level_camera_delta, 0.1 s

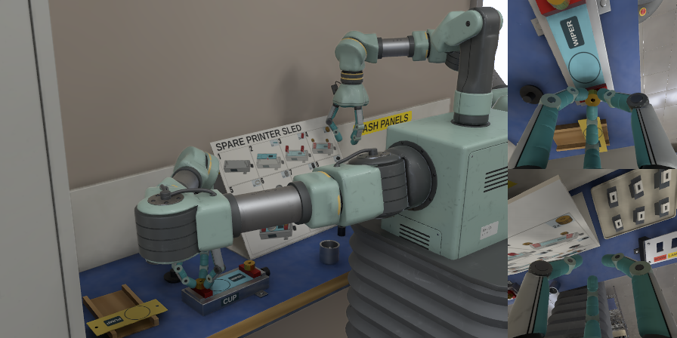R 256 451 1601, 0 100 0, 99 0 -16, 35, tips 0 -25 146, 22 12 147, -22 13 147. L -112 613 1107, 1 100 -1, 81 -1 -59, 18, tips 0 17 145, 14 -8 145, -15 -9 145. Base. Camera 672, 0 32 95, 100 1 0

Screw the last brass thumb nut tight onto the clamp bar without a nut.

R500500500500500500499t500500500i500500500m501500499 L500500500500506500485t499488494i488508493m512508493 B500500500
